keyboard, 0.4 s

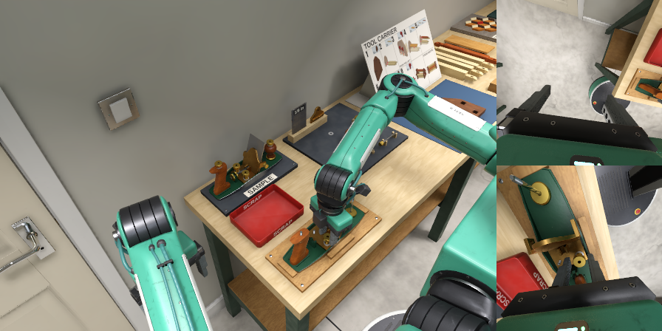R 146 833 585, 0 100 0, 51 0 -86, 33. L -189 634 337, 0 100 0, 72 0 70, 110. Base. Camera 894, -6 69 73, 100 9 0

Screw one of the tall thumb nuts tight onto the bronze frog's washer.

R> q1
